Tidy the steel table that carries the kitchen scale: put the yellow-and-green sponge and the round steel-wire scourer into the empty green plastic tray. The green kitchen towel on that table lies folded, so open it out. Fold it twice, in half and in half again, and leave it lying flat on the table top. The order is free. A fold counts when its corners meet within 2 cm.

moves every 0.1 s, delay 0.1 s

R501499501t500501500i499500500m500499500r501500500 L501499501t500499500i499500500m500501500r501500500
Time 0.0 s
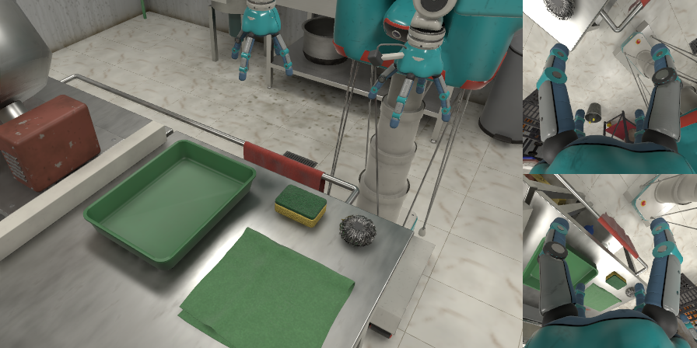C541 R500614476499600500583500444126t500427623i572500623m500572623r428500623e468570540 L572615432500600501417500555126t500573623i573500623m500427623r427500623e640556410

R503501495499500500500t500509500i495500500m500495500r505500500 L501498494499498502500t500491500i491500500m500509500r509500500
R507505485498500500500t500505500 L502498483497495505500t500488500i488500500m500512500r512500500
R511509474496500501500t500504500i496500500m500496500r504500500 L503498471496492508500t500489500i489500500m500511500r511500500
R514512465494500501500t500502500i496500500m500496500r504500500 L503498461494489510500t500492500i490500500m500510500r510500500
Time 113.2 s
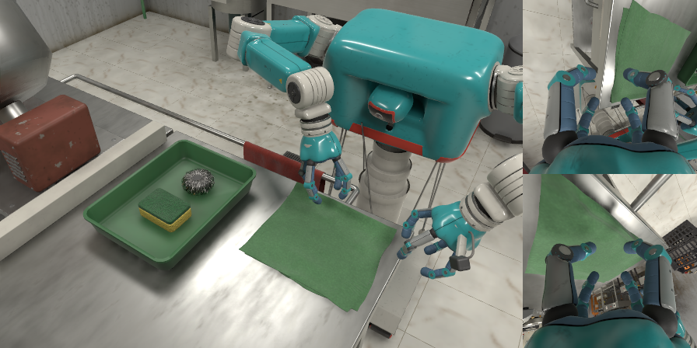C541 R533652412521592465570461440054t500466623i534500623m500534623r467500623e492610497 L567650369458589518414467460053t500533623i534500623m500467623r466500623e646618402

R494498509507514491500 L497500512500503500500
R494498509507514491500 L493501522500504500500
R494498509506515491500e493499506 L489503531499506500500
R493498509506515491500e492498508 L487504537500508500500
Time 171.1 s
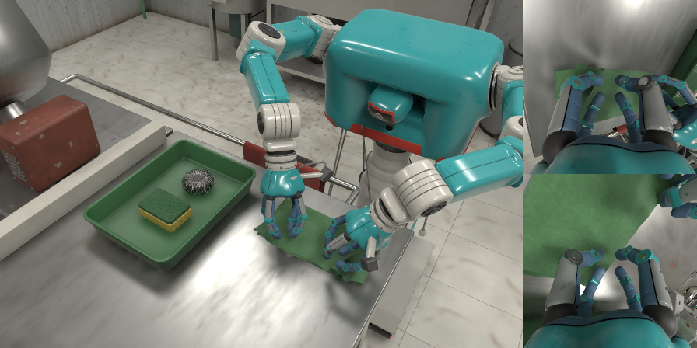C541 R511662394505588453436467430026t500480623i520500623m500520623r480500623e500612491 L534660377452586515420464451026t500520623i520500623m500480623r480500623e620623408

L503501502
R500501501
Rr499500500
hold
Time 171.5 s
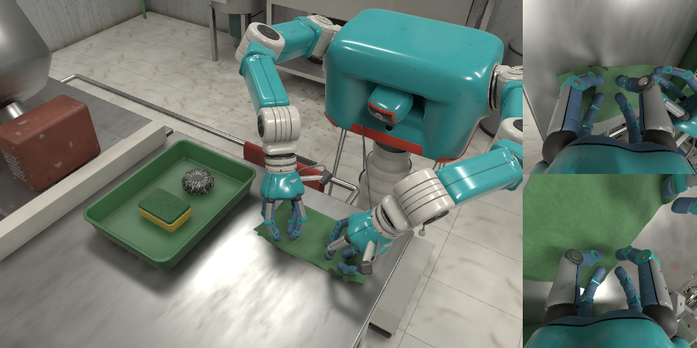C541 R511663394505588453436467430025t500481623i520500623m500520623r481500623e499613491 L536662378454586520416464459026t500520623i520500623m500480623r480500623e619624409

Rr498500501 L500499500
Rt500499501r498500501 L503501499
L506504498
Rr498500501 L509505497
L509504497
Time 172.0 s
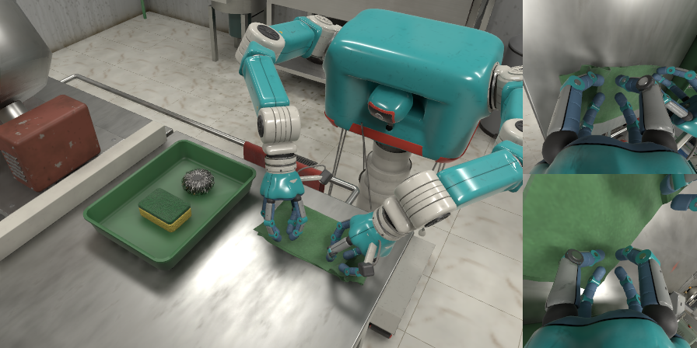C541 R511663394505588453436467430025t500481623i520500623m500520623r481500623e499613491 L537663377454586520416464459026t500520623i520500623m500480623r480500623e620624408

Rt500498501r497500501 L510502498
L510501498
L510500498
Rt500498501 L509500498
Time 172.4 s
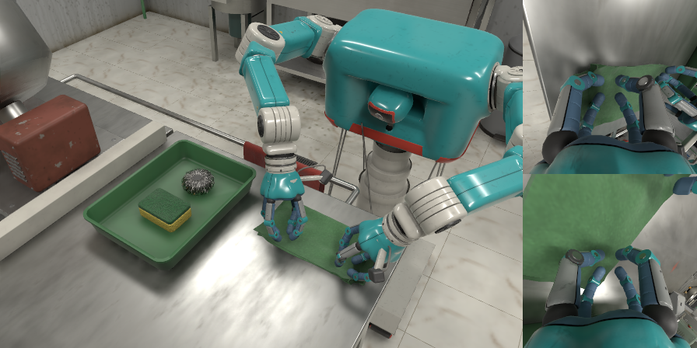C541 R511663394505588453436467430025t500481623i520500623m500520623r481500623e499613491 L541664376454586520416464459026t500520623i520500623m500480623r480500623e625625406

Rr497500501 L506500499
hold
Rt500497501
hold
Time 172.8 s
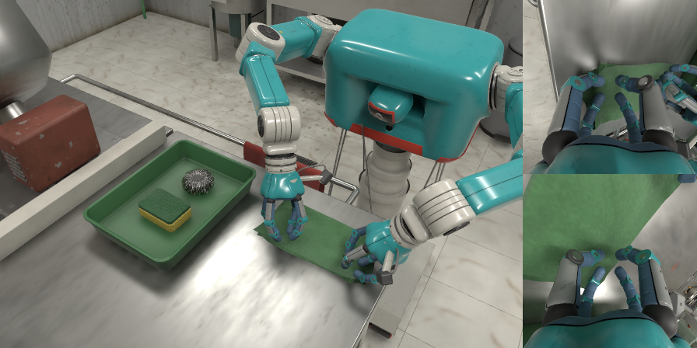C541 R511663394505588453436467430025t500481623i520500623m500520623r481500623e499613491 L543665375454586520416464459025t500520623i519500623m500481623r480500623e628625405

L501498501m500499500
Rr497500501 L500491501
L498485501i502500501
L490484504i501500500
L484488506
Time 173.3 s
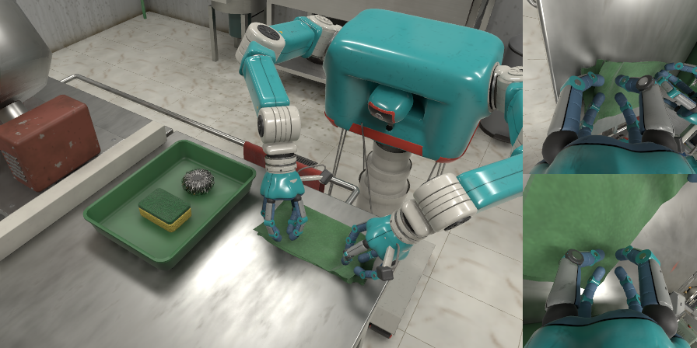C541 R511663394505588453436467430025t500481623i520500623m500520623r481500623e499613491 L542661375454586520416464459026t500520623i520500623m500480623r480500623e627624405

Rr496500501 L482492507
L485495506
L491497504
hold
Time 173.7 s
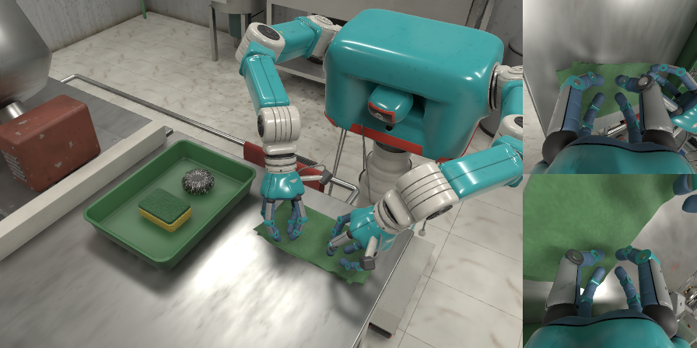C541 R511663394505588453436467430025t500481623i520500623m500520623r480500623e499613491 L535659378454586520416464459026t500520623i520500623m500480623r480500623e619622409

hold
Rt500497501r497500502
R500500501 L501499500500501500500
R499492501500502499500 L504502499500504500500
R498484500500504497500 L508506498500506500500
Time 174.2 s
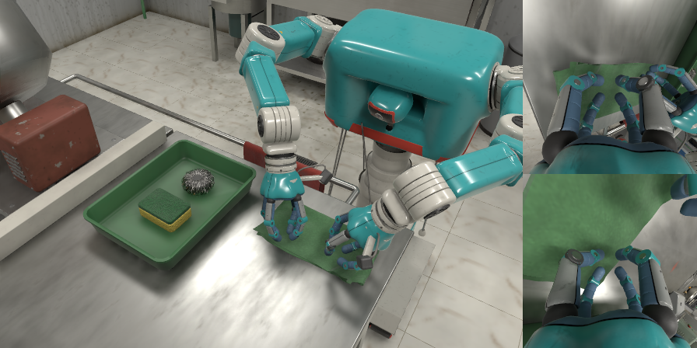C541 R511663394505588453436467430026t500480623i520500623m500520623r480500623e499613491 L535659378454586520416464459026t500520623i520500623m500480623r480500623e618622410

R495483499499508494500t500499500r499500500 L510507498500507500500
R492489499499513492500t500502499r502500499 L509505498500506500500
R490495500500515490500 L505502500500504500500
R490497499500515490500r502500499 L502500501
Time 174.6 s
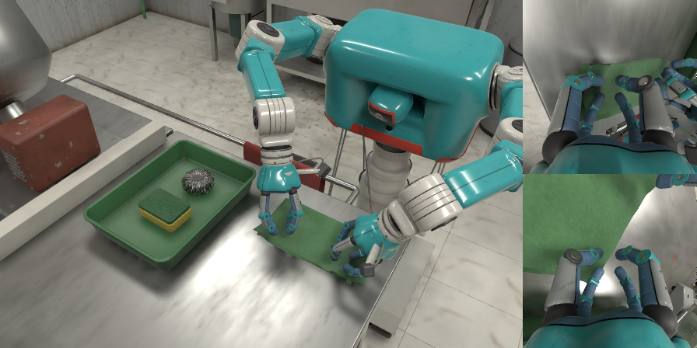C541 R509658393506587452426472439028t500478624i520500623m500520623r478500624e499611491 L539662377456586524412464467026t500520623i520500623m500480623r480500623e618624409

R491498499499514490500e498499500
R491498499499514490500e497500502
R490497500500515490500
R490500500500514490500
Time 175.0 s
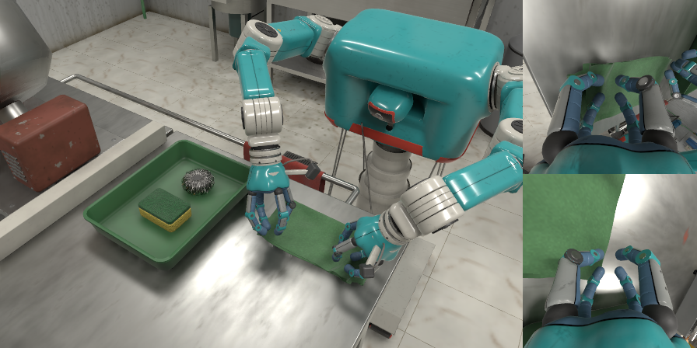C541 R504658393509586450411484457026t500480623i520500623m500520623r480500623e498612492 L539662377456586525412464469026t500520623i520500623m500480623r480500623e618624409

R491505499500511492500
R492509500499508495500
R495506500
R498502501500501500500
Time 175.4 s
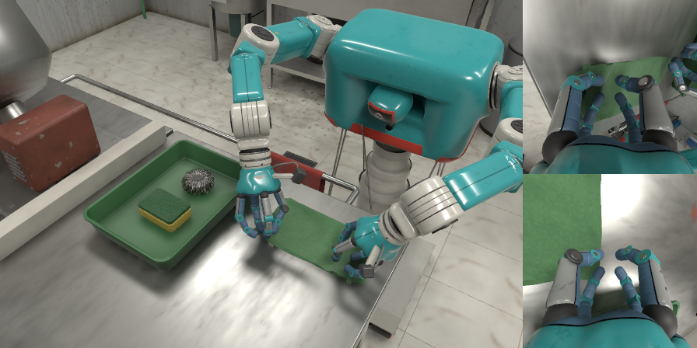C541 R500660392511585448404495473026t500480623i520500623m500520623r480500623e496614492 L539662377456586525412465469026t500520623i520500623m500480623r480500623e618624409

hold
hold
R499500499
R499503498
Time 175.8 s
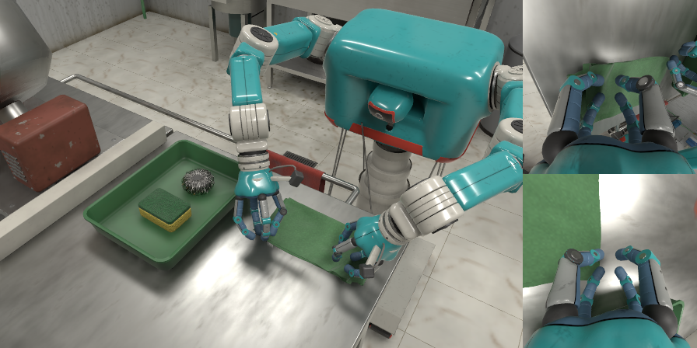C541 R500661392510585448404495473026t500480623i520500623m500520623r480500623e496615492 L539662377456586525412465469026t500520623i520500623m500480623r480500623e618624409

R500505499
R501505500
hold
hold
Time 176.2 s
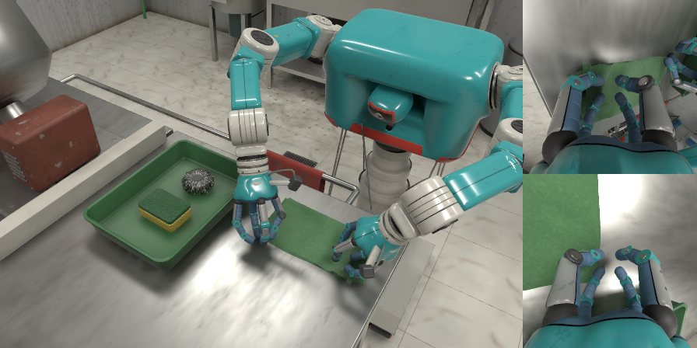C541 R499663391510585448404495473026t500480623i520500623m500520623r481500623e496616492 L539662377456586525412464469026t500520623i520500623m500480623r480500623e618624409

hold
R500501501r498500501
R500502501r497500501
hold
Rr495500502
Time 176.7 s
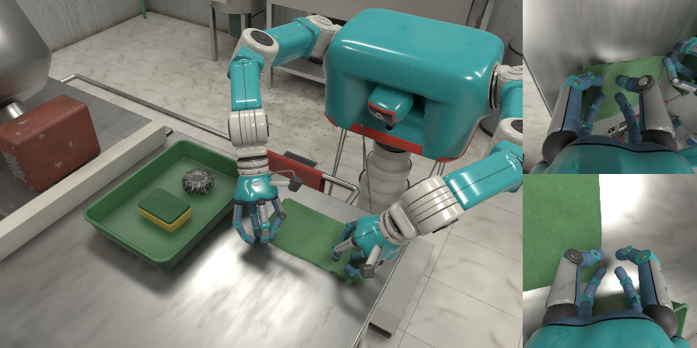C541 R499664391510585448404495473026t500480623i520500623m500520623r483500622e496617492 L539662377456586525412464469026t500520623i520500623m500480623r480500623e618624409

R501501500r494500502
Rr493500503
Rr492500503 L500500501
L500505500
Rr491500503 L501510500
hold
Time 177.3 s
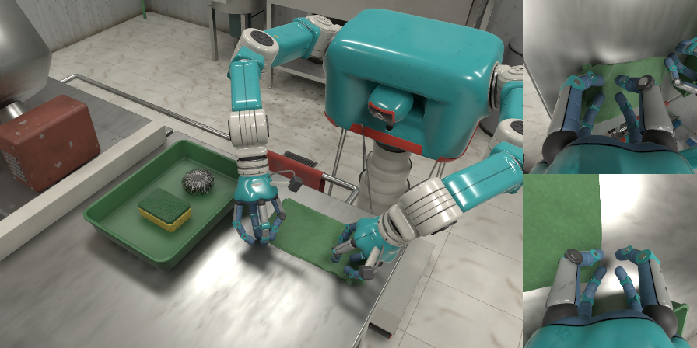C541 R499664391510585448404495473026t500480623i520500623m500520623r483500622e496617492 L539664377456586525412464469026t500520623i520500623m500480623r480500623e618625409

Rr490500504
Rr490500504 L500500501
Rr489500504 Li501500501
Rr489500504 L500500500500499500500
Rr488500504 L503500499500496500500
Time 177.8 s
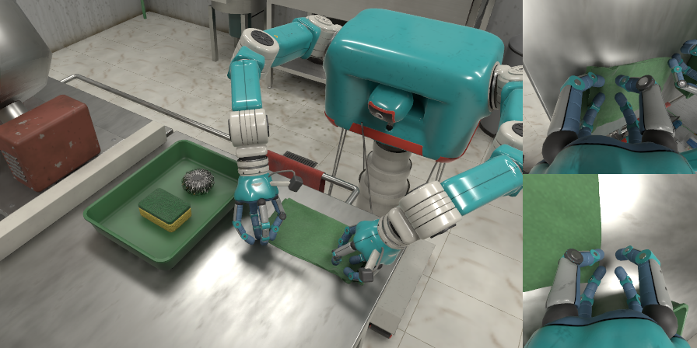C541 R499663391510585448404495473026t500480623i520500623m500520623r483500622e496617492 L539665377456586525412464468025t500520623i519500623m500481623r480500623e619626409

L506500497500492500500i502500501
L507500496500490500500m500499501
Rr487500503 L507500496500490500500
Rr487500503 L507500496500490500500i503500502
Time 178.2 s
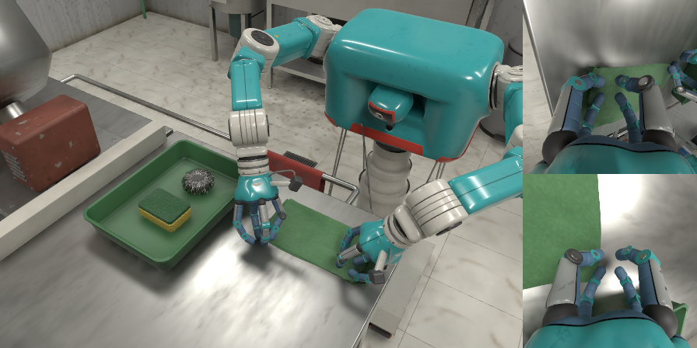C541 R499663391510585448404495473026t500480623i520500623m500520623r482500623e496617492 L541665376454586519416464459025t500520623i518500623m500481623r480500623e624626406

Rr486500504 L507500496500490500500i504500502
L505500497500493500500m500498501
hold
Rr486500504
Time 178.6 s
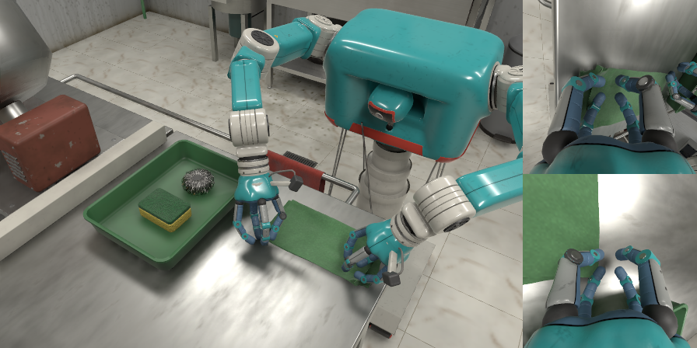C541 R500663391510585448404495473026t500480623i520500623m500520623r481500623e496617492 L543665374451586514422464449025t500520623i518500623m500481623r480500623e630625404

Li505500502m500497501
R499501501 L501499500
R499495501r486500504 L501494500i506500502
R500488501r486500504 L501488500i506500501
R504483503 L498485502m500499500
R509482506r498500500 L494485506i500500499m500501499
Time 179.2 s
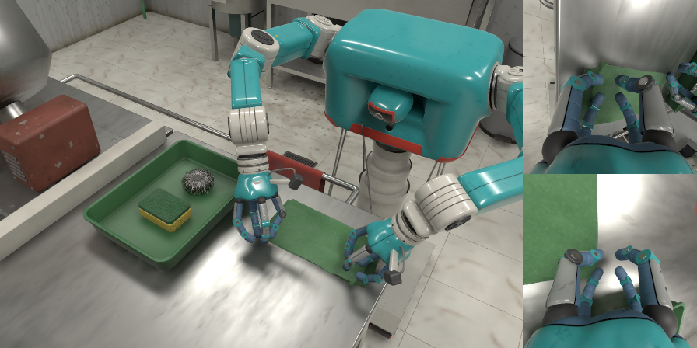C541 R499661391510585448404495473026t500480623i520500623m500520623r473500626e497616492 L543663374452586514421464449027t500520623i522500624m500479624r480500623e630624404

R514486509r508500497 L490488509i497500499
R515491511r511500497e495485508 L489492510
R516493511e496486508 L489494510
R514493509e498488506 L491495509
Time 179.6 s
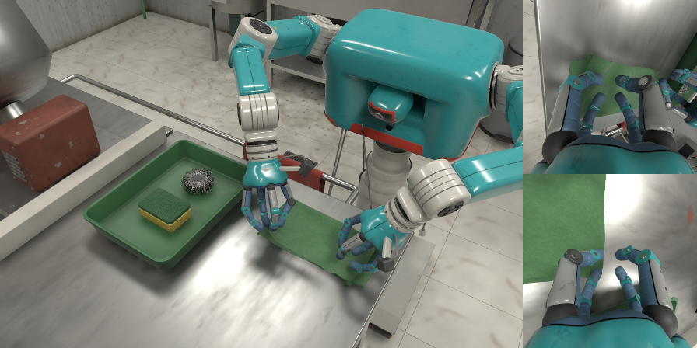C541 R504656394510585448404495473026t500480623i520500623m500520623r475500624e495610495 L539659377452586514421464449026t500520623i521500624m500480623r480500623e627622405

R508496506r503500499 L495496506
R503498503 L499498502
R501499501
hold
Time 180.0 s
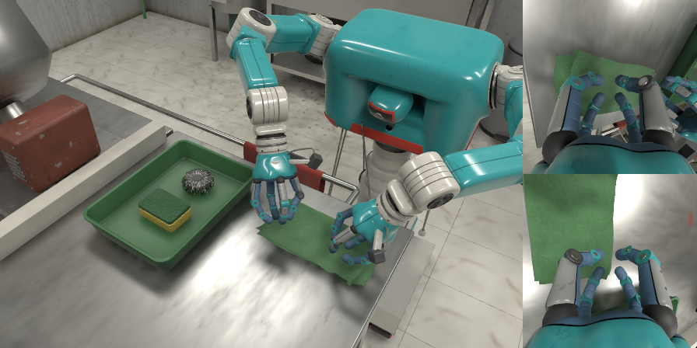C541 R508655397510585448404495473026t500480623i520500623m500520623r480500623e494606497 L537658379452586514421464449026t500520623i520500623m500480623r480500623e626621406

R502498502 L500498500499501500500
R507499507 L500498497496505501500
R512501514 L499499494493510502500
R517501520 L499499492491513503500
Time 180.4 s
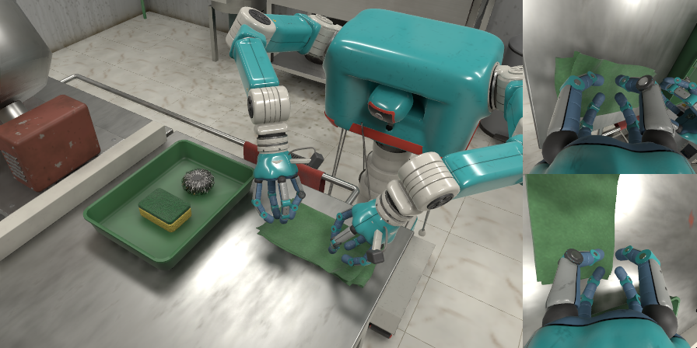C541 R509655398510585448404495473026t500480623i520500623m500520623r480500623e494606497 L537658378452587513420463453026t500520623i520500623m500480623r480500623e625621407

R519501522 L498499491489514504500
R519502522 L498499490489514504500
R518504521e498486511 L498499490489514503500
R513509515e500492505 L498499490489514503500
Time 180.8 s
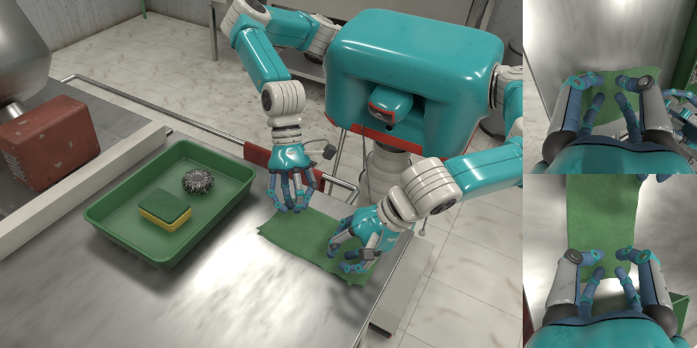C541 R517656406510585448404495474026t500480623i520500623m500520623r480500623e491600503 L536658374450586511415453476026t500520623i520500623m500480623r480500623e623622407

R508513508e500499501 L498500490489514504500
R503514504 L499506490492511503500
R501511502 L500510491494508502500
R500505501 L500506496
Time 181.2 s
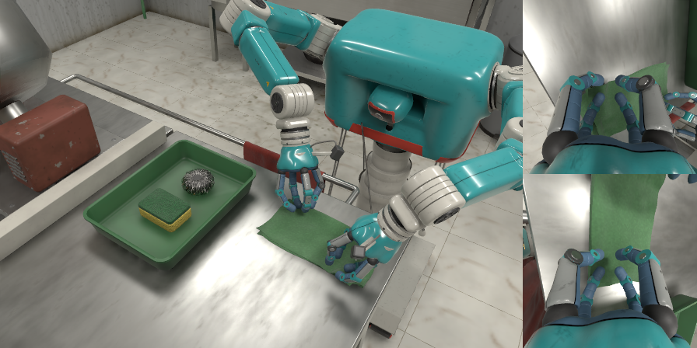C541 R520662410510585448404495473026t500480623i520500623m500520623r480500623e491598504 L535659369448585508415447500026t500520623i520500623m500480623r480500623e620624408

L501501499
Rr498500501
hold
Rr497500501 L500499500
L500503499
